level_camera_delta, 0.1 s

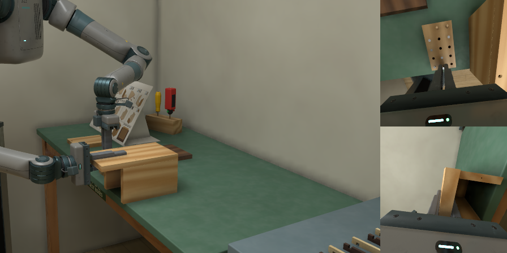R -210 470 1421, 84 0 55, 0 100 0, 18. L -290 527 1589, 0 100 0, 54 0 -84, 6. Base. Camera 599, 1 25 97, 100 -3 0

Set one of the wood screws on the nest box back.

R500499500501500498482 L503452497500500500494 B500500500
